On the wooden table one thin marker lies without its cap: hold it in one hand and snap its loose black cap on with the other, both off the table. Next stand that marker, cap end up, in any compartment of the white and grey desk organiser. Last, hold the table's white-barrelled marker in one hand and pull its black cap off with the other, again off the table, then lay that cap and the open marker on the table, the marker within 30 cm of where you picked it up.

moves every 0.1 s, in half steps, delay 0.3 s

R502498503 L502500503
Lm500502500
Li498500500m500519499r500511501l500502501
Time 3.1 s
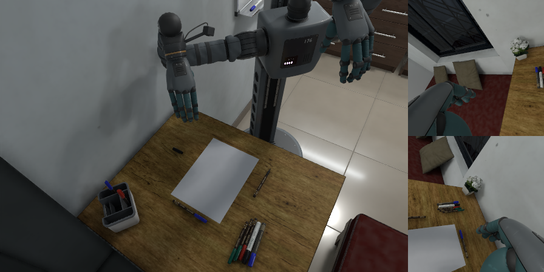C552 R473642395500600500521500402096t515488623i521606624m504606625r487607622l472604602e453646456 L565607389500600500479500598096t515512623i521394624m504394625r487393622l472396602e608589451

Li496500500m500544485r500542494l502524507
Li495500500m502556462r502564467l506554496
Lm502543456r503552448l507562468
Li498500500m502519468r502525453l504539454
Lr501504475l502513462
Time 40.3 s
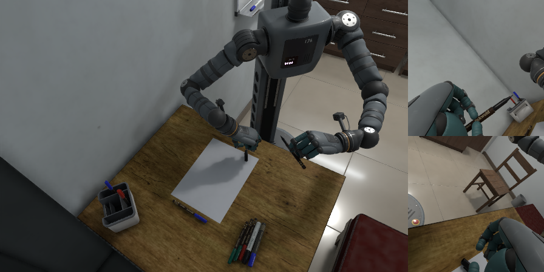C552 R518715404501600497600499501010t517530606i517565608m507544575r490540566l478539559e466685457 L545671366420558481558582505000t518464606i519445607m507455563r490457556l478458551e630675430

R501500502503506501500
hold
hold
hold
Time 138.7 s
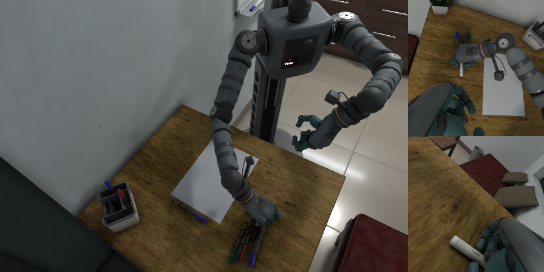C552 R526725340501600500589499455010t518529606i518565608m506543574r490540566l479539560e495676413 L550663381449557564527440575012t518473607i518434608m506457574r490460566l478461559e621639422

Ri501495500
Ri501495500
Rt500500499i501497498r500500499
Rt501504497i501495496m500500497r500500497l500500497
Rt501508495i501493495
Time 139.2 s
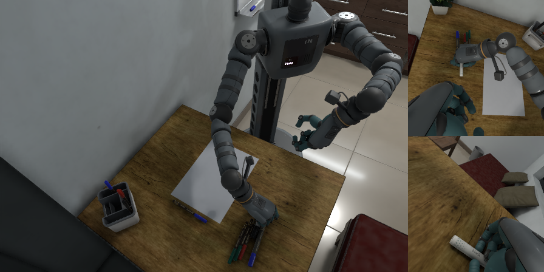C552 R526725340501600500589499455003t518533607i518560609m506543574r490540566l479539560e495676413 L550663381449557564527440575012t518473607i518434608m506457574r490460566l478461559e621639422

Rm500500497r500500497l501500497
Rt500509497i501492497m500500497r500500497l501501498
Rt501508497m500500497r500500497l501501498
Ri502491497m500500497r500500497l500500498
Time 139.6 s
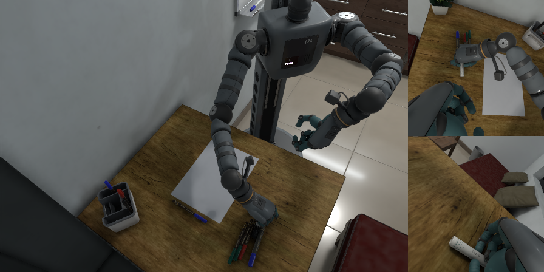C552 R526725340501600500589499455002t518534605i519558607m506543571r490540563l479539557e495676413 L550663381449557564527440575012t518473607i518434608m506457574r490460566l478461559e621639422

Ri502491496m500500497r500500497l500500498
hold
R502488503m500500497r500501497l500501498 L503500501498498504500
R502476503 L505502497493496507500
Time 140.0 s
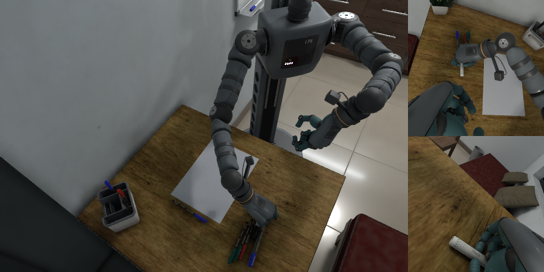C552 R526725340501600500589499455001t518534606i519558608m506543568r490540560l479540555e495676413 L550663381449557564527440575012t518473607i518434608m506457574r490460566l478461559e621639422

R502466503 L508506494491496511500
R501462504m500501498r499501499l500501498 L509508492489494512500
R502460506502502499500 L508508490487494513500
R504458507503504493500 L505508489488494515500
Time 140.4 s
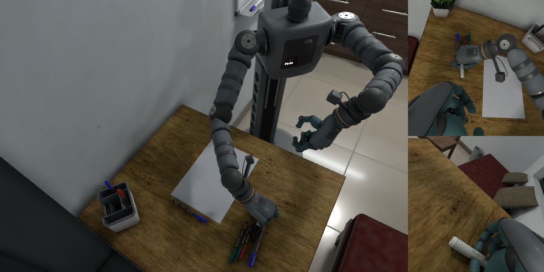C552 R526722340500600500589499455001t518534606i519558608m506544565r491541557l479541552e494674413 L550664380445557561528443578012t518473607i518434608m506457574r490460566l478461559e625641422

R507458507506504487500m500501499r500502499 L507508488488492515500
R508460509508506483500 L508508490488492515500
R512464511509510477500 L508508490488492515500e522520507
R513466513511512473500 L508508490487492516500
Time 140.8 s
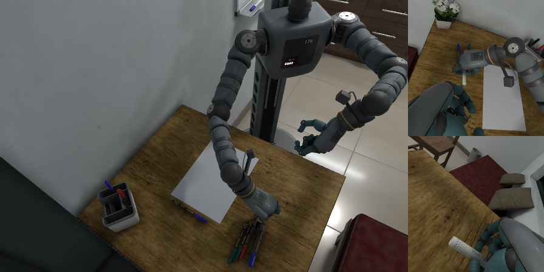C552 R527712340506600502588496453002t518534606i519558608m506545563r490542556l478542551e492672413 L551666376436556552529455584012t518473607i518434608m506457574r490460566l478461559e631647423

R514468514512512471500e491500504 L508508490487494516500
R514466514513514469500 L507508488488494515500
R513466516513514469500 L507508488487492513500
R514468514511512469500 L507508488488492515500
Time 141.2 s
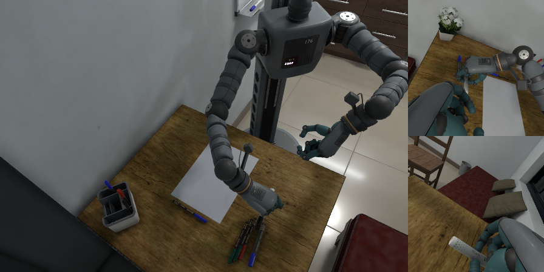C552 R530705343525596508582483445002t518534606i519558608m506545562r490543556l478542550e490672414 L552668373427552543529467590012t518473607i518434608m506457574r490460566l478461559e636652426

R514468514512512471500 L508508490488492515500
R514468514513512469500 L508510490488492515500
R516468516513512469500 L507510488488492515500
R517470515512514471500 L505508489487494516500
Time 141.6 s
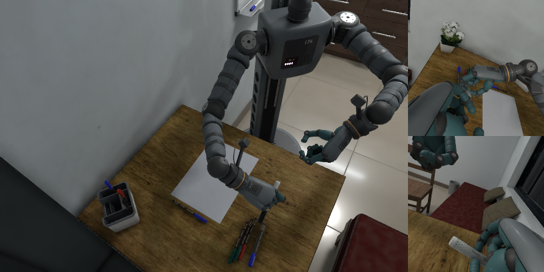C552 R534698345546588513572472436002t518534606i519558608m506545562r490543556l478542550e488675417 L553669370420548536528477593012t518473607i518434608m506457574r490460566l478461559e639658428

R517470515512514471500 L505508489486494514500
R516470516512512468500 L508510490488492515500
R516470516512512468500 L508510490488492515500
R517470515512512471500 L507508488488492515500
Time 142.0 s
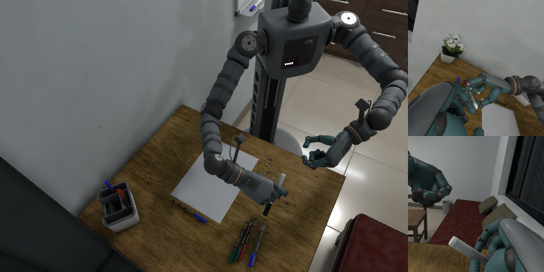C552 R538691348566574515557464427002t518534606i519558608m506545562r490543556l478542550e486680421 L554671366413541527525489596012t518473607i518434608m506457574r490460566l478461559e641665431

R517468515512512471500 L507508488488492515500
R517470515513514469500 L505510489488494515500
R517470515513514469500 L505510489488494515500
R518470517511512469500 L504508488487492516500
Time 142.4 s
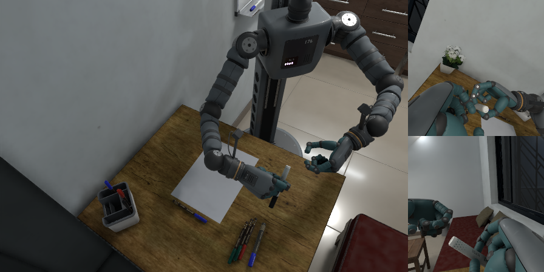C552 R541683350582555514541459418002t518534606i519558608m506545562r490543556l478542550e485686426 L555673363407533518519500598012t518473607i518434608m506457574r490460566l478461559e640673433

R518470517511512469500 L505508489486492514500
R518470517512512471500 L507510488487494513500
R518470517512512471500 L505510489488494515500
R518472517512512471500 L505510489488492515500
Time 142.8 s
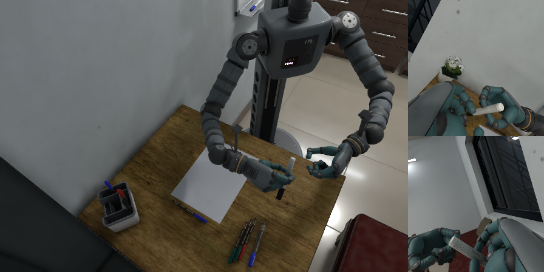C552 R546675353595530508520460410002t518534606i519558608m506545562r490543556l478542550e486692433 L556676359403523510513513598012t518473607i518434608m506457574r490460566l478461559e636681436

R518472517512512471500e508518523 L505510489488492515500
R517474515510512472500 L505508489490494514500
R513478513509510477500 L504508492491494511500
R512482511508506483500 L504506495491496508500
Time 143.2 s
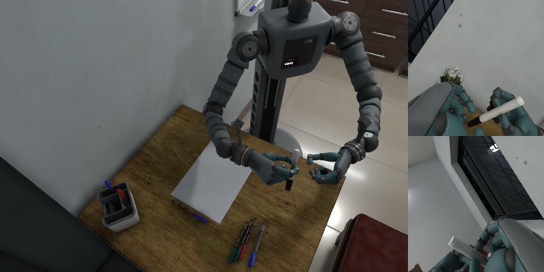C552 R550668356600507501503466406002t518534606i519558608m506545562r490543556l478542550e487697439 L557677355401512503506523597012t518473607i518434608m506457574r490460566l478461559e629689439

R508488509505504489500 L502502499496498505500
Rt502508497i501491495
hold
hold
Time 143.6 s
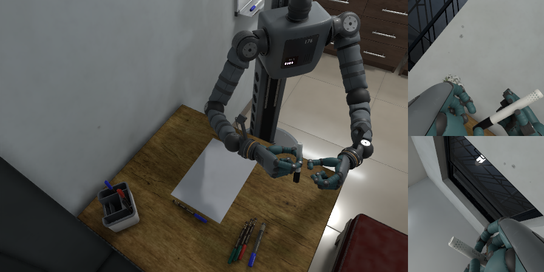C552 R552664358600494495494472404002t518534606i519558608m506545562r490543556l478542550e488700443 L557679353400506500501529596012t518473607i518434608m506457574r490460566l478461559e624692440

hold
hold
hold
L502496503
